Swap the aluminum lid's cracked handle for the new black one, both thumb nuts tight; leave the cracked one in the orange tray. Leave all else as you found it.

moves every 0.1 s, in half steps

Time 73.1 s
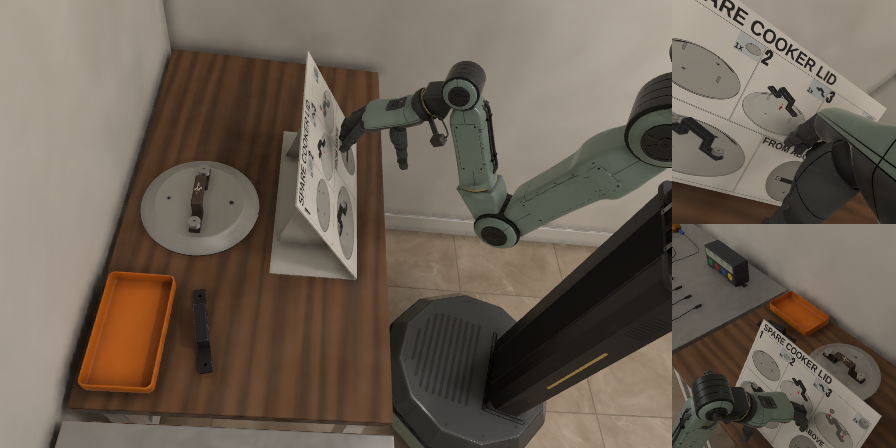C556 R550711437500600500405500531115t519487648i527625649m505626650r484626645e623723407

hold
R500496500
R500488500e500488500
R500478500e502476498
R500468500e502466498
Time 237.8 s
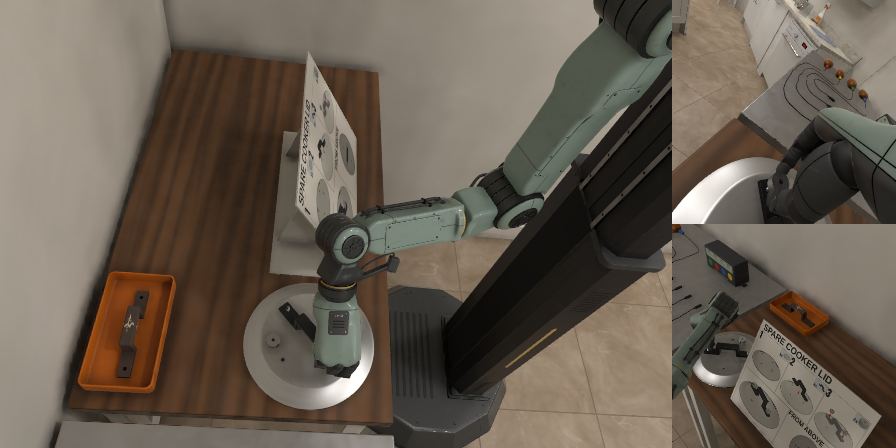C556 R533733328500600500503500400010t519535648i522574651m508554576r486551567e606680391

R498508499
R498508499
R498506499
R500506500
R500506500
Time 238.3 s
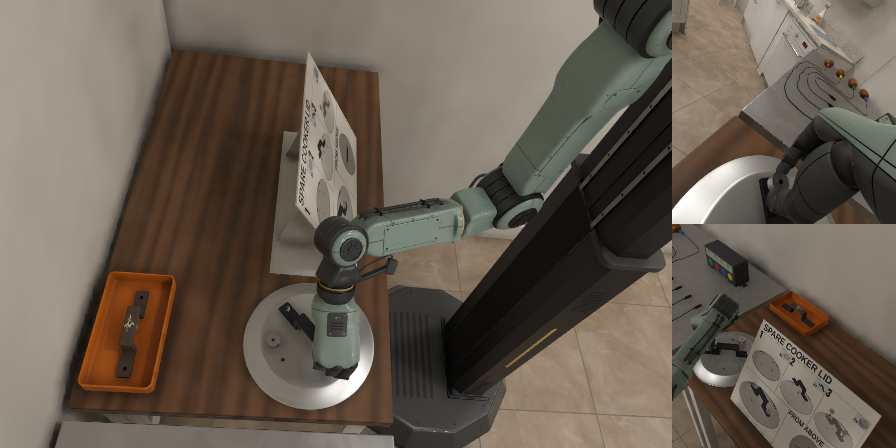C556 R532735328500600500503500400010t519535648i522574651m508554576r486551567e606680391

hold
R500502500
hold
hold
R499506502
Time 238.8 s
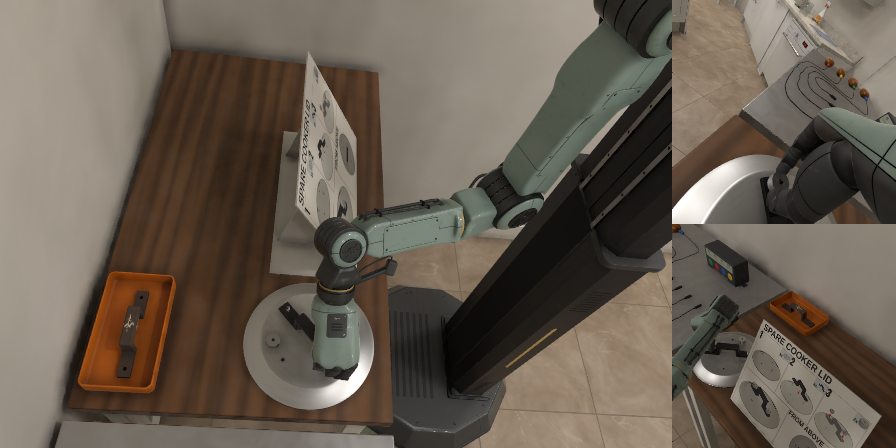C556 R532735328500600500503500400010t519535648i522574651m508554576r486551567e606680391

R499510502500506500500
R500508500500532500500t504517495
R500502500500558500500
R502502501500566500500
R502502501499562502500
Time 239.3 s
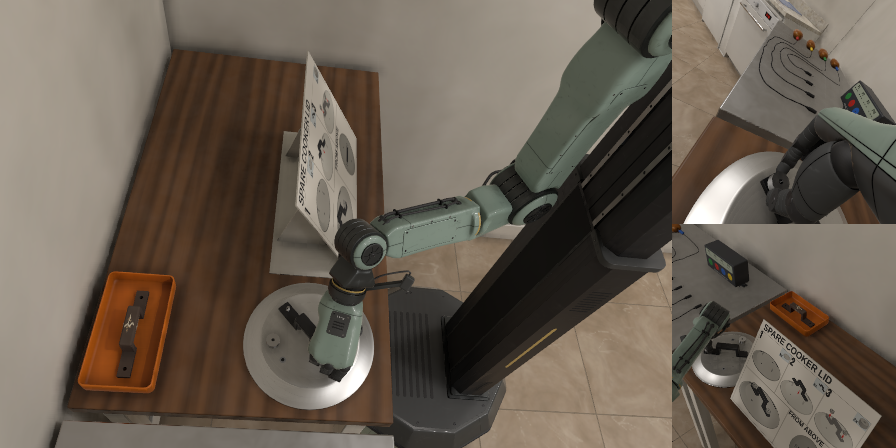C556 R532737328501600500468500405010t520535648i522574651m508554576r486551567e615680394

R502502501499556502500
R502502501500554500500
R502502501502552501500
R502502501502548501500
R502504499500548500500
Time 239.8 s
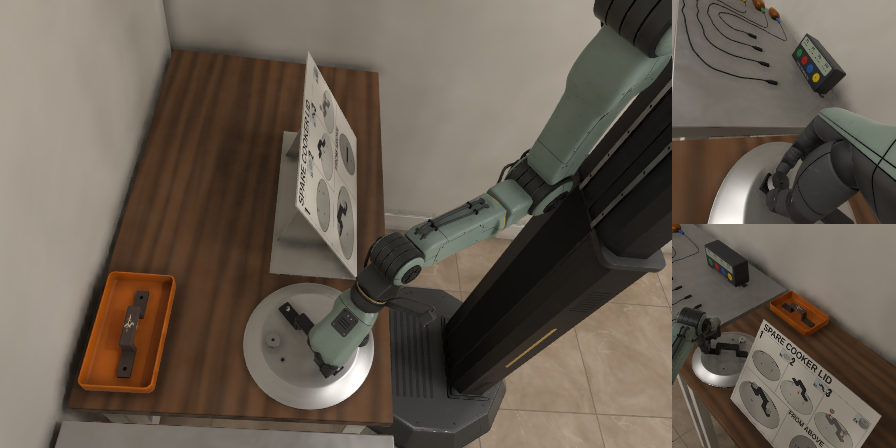C556 R532737328500600500426500432010t520535648i522574651m508554576r486551567e622679400

R502504499500548500500
R502502499500546500500
R502502499502546501500
R502502499502548501500
R502502499500552500500
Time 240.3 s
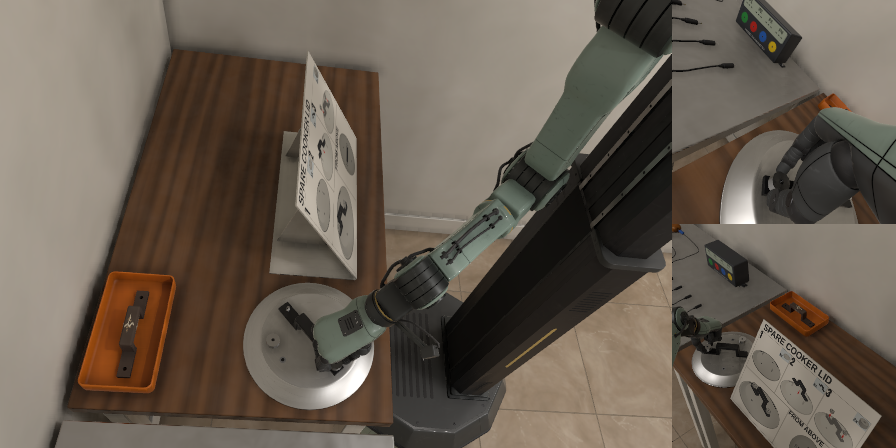C556 R532737328500600500406500467010t519535648i522574651m508554576r486551567e621679402

R502502499500554500500
R501502498502554501500
R501502498502536501500
R501502496500514500500
hold
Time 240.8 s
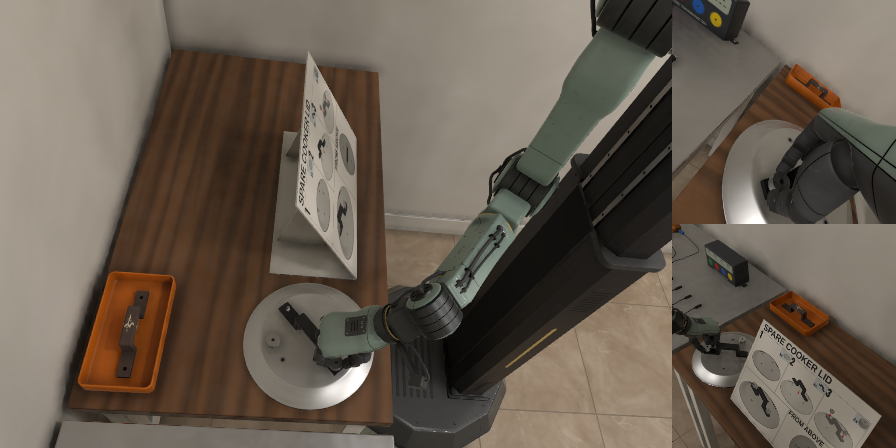C556 R532737328499600500400499507010t519535648i522574651m508554576r486551567e616680399

hold
Rt503510498i501490497
Rt500502500i500498500
Rt500499500i500501500
hold
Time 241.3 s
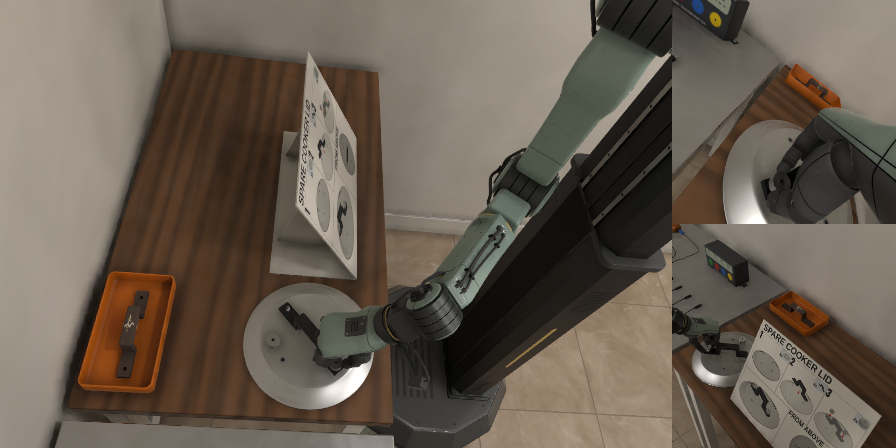C556 R532737328499600500400499508012t518534649i521576651m508554576r486551567e616680399

Rt501499500i500500499
Rt501499500i500500499
Rt501496500i500503500
Rt501494500i499508500m500500502r500498505
Rt500495500m500499508r500499506
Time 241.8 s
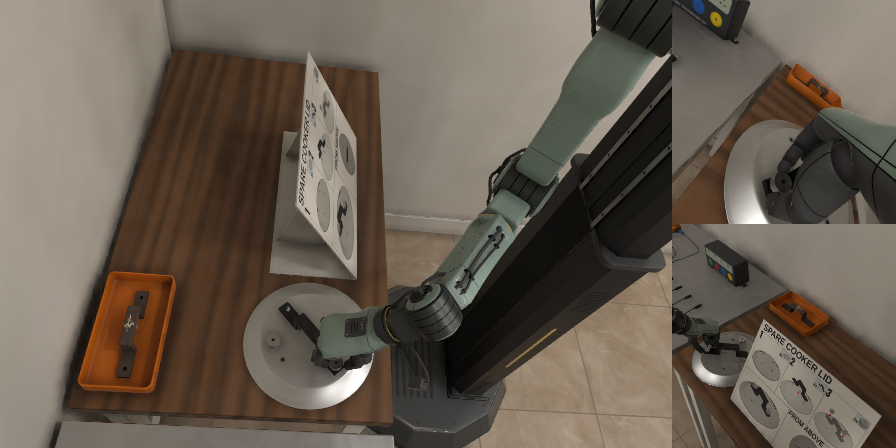C556 R532737328500600500400500507018t519530648i521580651m508554576r486551568e616680398

Rt500498500i499504499m500499510r500499506
Rt500501500m500498509r500499507
Rt500502500i499499500m500500506r500499506
R499492502m500500503r500499505
R501476504500496500500i500499500m500501502
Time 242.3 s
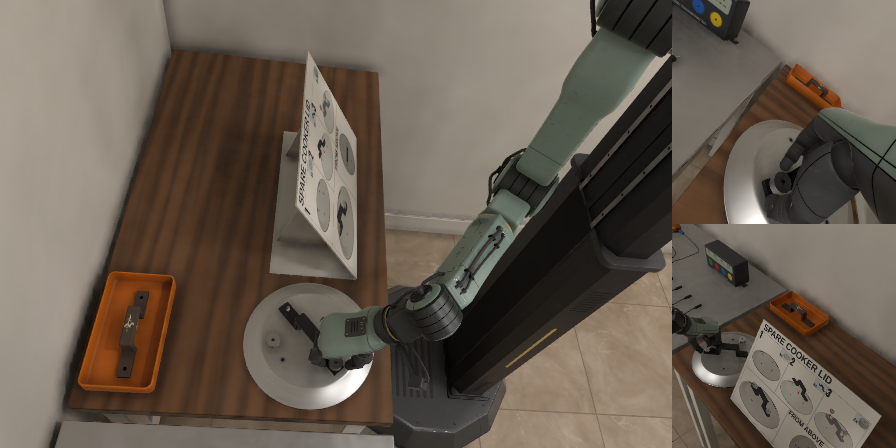C556 R532736328499600500400500507020t519529648i520584650m508552588r486549579e616680398

R501466504501486498500
R501472504501468498500
R499480502500454500500
R499488502499448502500m500500501
R500492500499456502500
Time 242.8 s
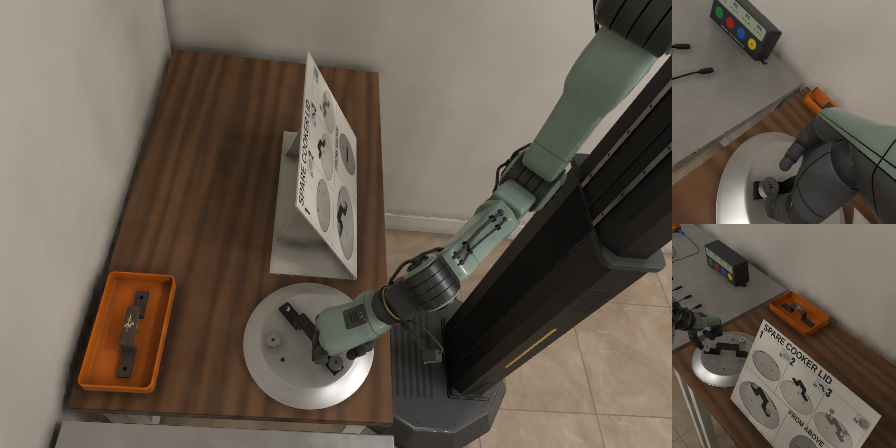C556 R532730329500600500403500475019t519529648i520583650m508553589r486548579e620679402

R500496500500476500500
R500500500500494500500
hold
hold
hold
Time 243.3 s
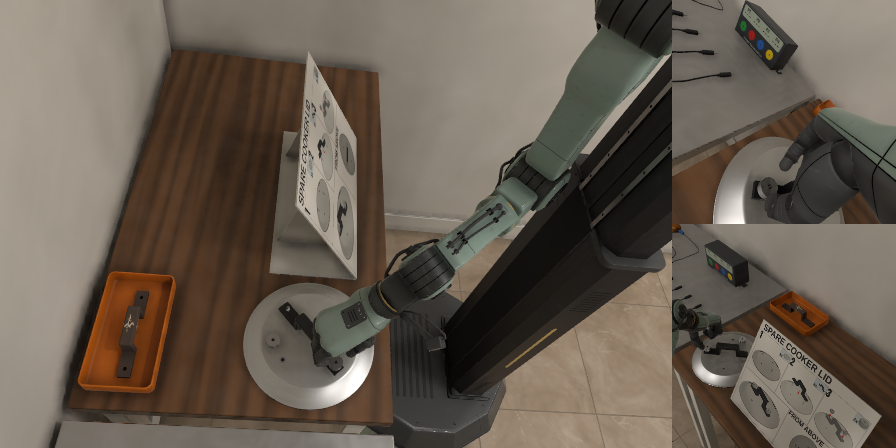C556 R532729329500600500406500465019t519529648i520583650m508552590r486548579e621679403

R500500500500480500500
R500500500500458500500t500504500i500496500
R500500500500450500500t500507500i500493500
R500498500498450499500t500510500i501490500
R500498500498450499500i501492500
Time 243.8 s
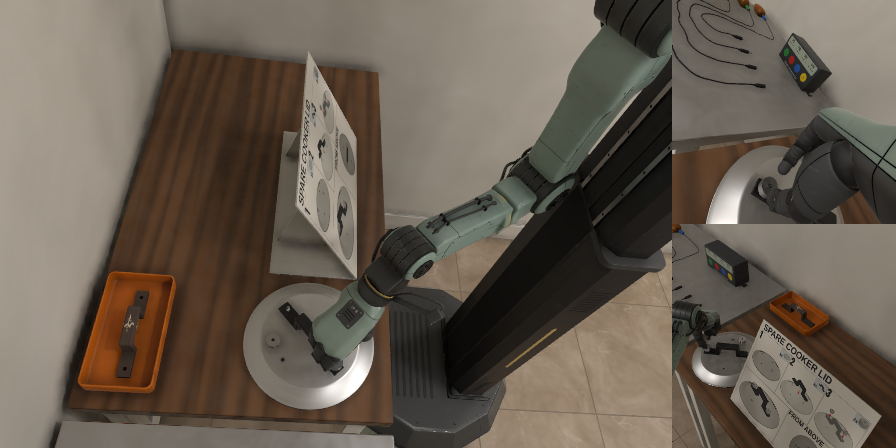C556 R533729329500600500424500435010t519536649i521577650m508552590r486548579e623679401

R499500502500450500500t501511497i502489497m500500498r500500499
R499502502500448500500t500499500i500499500m499500500r500500501
R500500500500444500500t500500501i500499501
R498500499500442500500t499499502m500500501r500500501
R498500499501436498500t500503501
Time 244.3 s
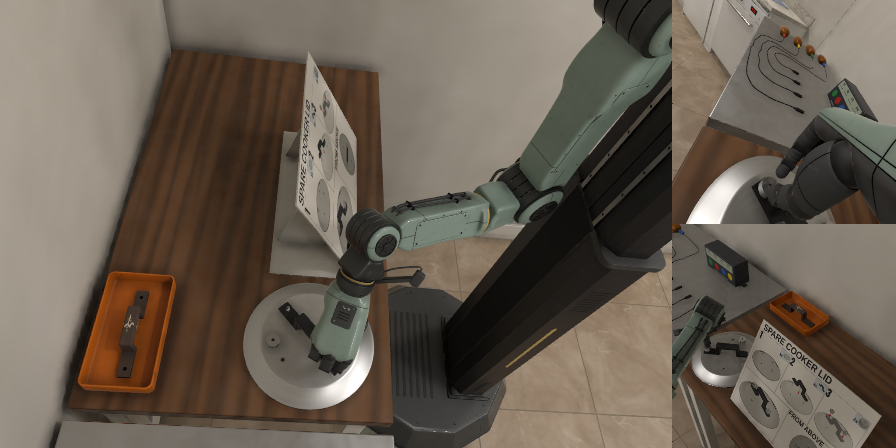C556 R532729329499600500466499406002t519540649i521571650m507552589r486548580e616680395

R500500500501430498500t502517495i503483494m500500498r500500498
R499500502502424499500t500501500i500499500m500500501r500500499
R499500502502420499500m500500501
R498500499501416498500m500500501r500500501
R500500500501416498500
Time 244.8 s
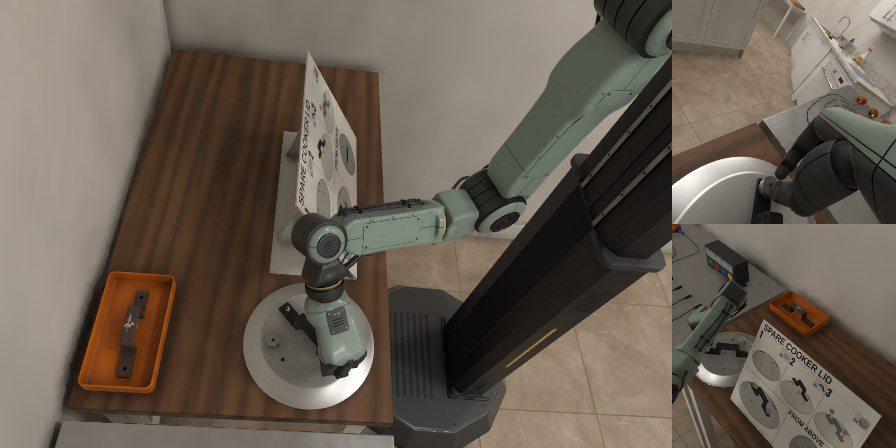C556 R532729329499600499538500407000t520543649i522569650m508552590r486548579e596679387

R500502500502430499500
R500510500502462499500
R502518501503482497500
R504526501502478499500
R502524501502488501500
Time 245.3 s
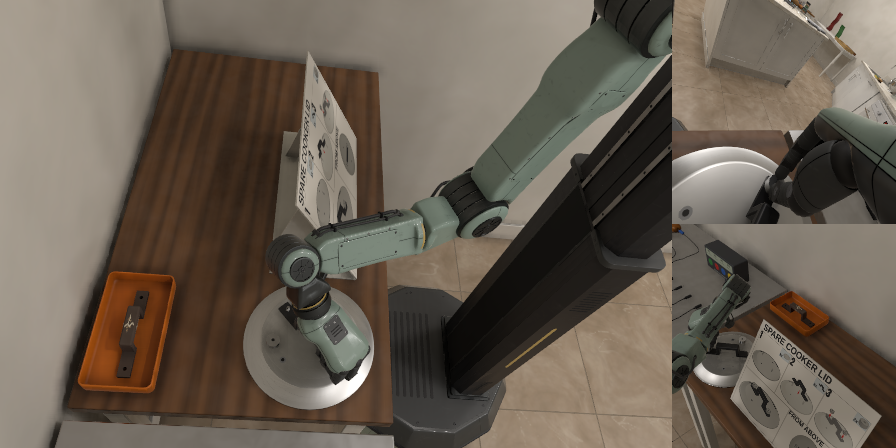C556 R533733329500600499571500430000t519543649i522569650m508553590r486548580e586676382

R498516501502534501500
R499516502502574501500
R499516504502588501500i500502500
R499516504502590501500
R499516504502588501500
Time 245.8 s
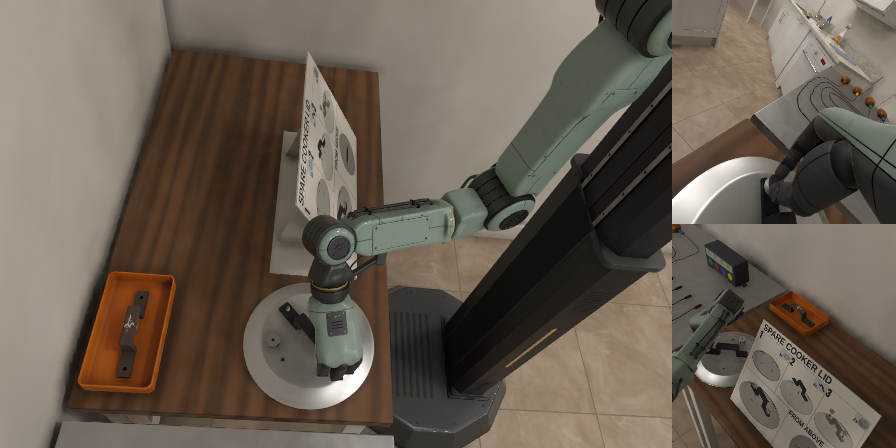C556 R533733329501600499512499401000t519543649i522569650m508553590r486548580e601680389

R499514504502582501500i499502501
R499514502501574502500
R499514504501568502500
R501512504502564501500
R501512502502556501500
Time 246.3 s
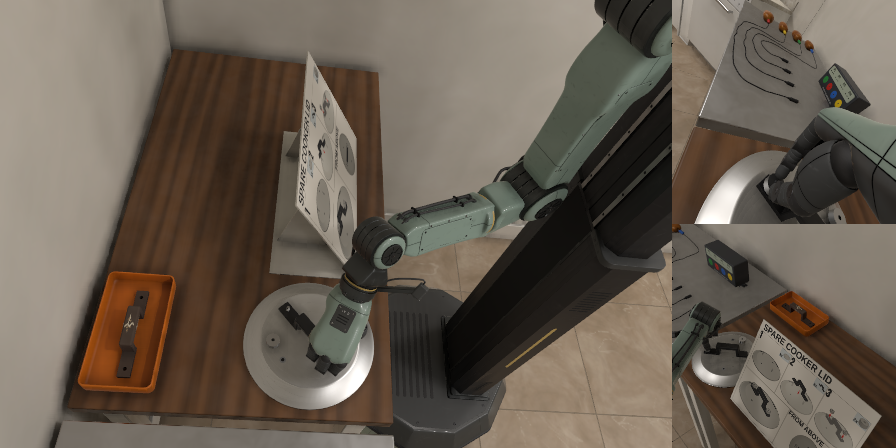C556 R532733329500600499454499411000t520543649i521569650m508553590r486548580e618680396

R501512502502552501500
R501512504502550501500
R501512504502550499500t500500499i499503501
R501512504502550499500
R501512502502550501500
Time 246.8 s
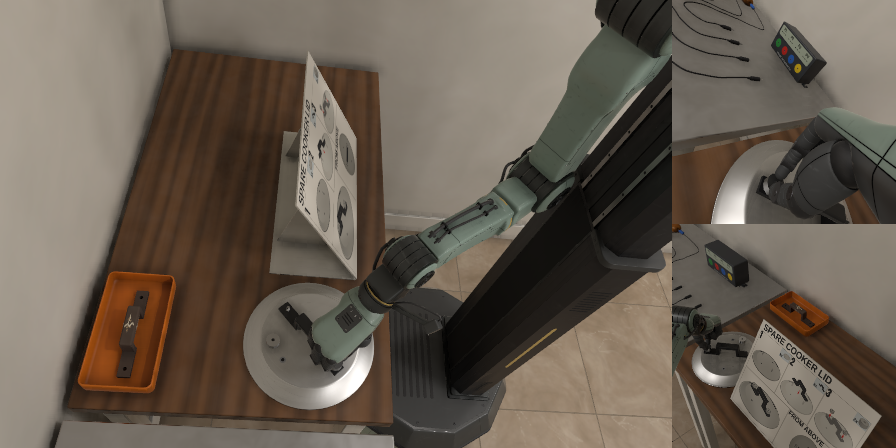C556 R532733329500600500416500446000t520543648i522569650m508553590r486548580e623679401

R501512502502550501500
R501512504501550498500i499504501
R501512504501552498500
R501512502502554499500
R501512502502556499500t500501501
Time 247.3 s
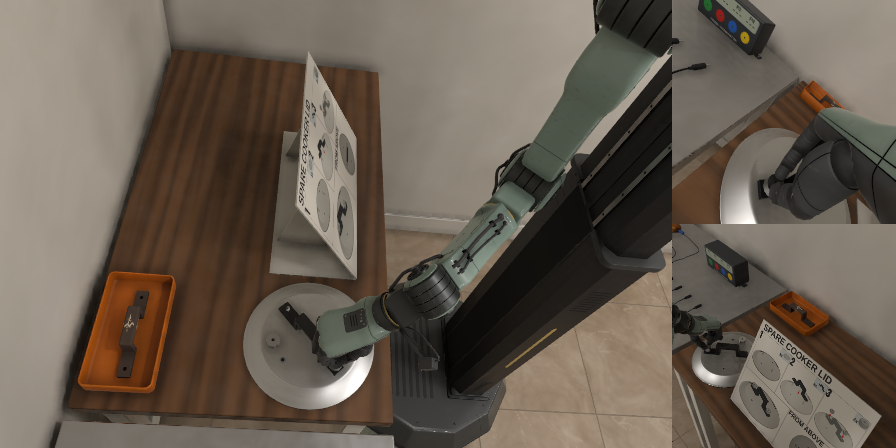C556 R532733329499600499401499487000t519543648i522568650m508553590r486548580e619680402

R501512502502562499500i499505502
R501512502502566499500
R501512502501574498500i499506501
R501512502501582498500
R499512502503586497500
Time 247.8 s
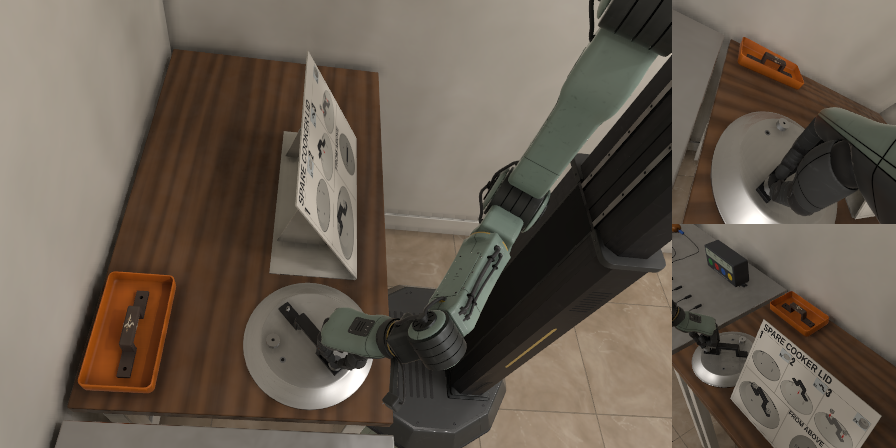C556 R533733329499600499413500550000t519544649i522569650m508553590r486548580e609680389

R499512504503586497500t500499500i499506501
R499510504502560499500
R499510504502526499500t501499500
hold
R501510504t502498500i499506502
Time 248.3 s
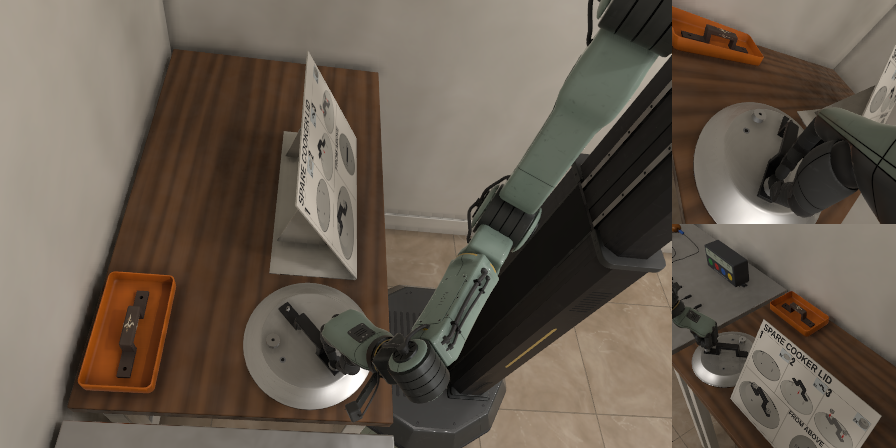C556 R533734329500600500443500582000t519543649i522569649m508553590r486548580e601679377

hold
Ri498507502
R499508502500498500500
R501500504500484500500t501499501
R501492504500468500500i498508502
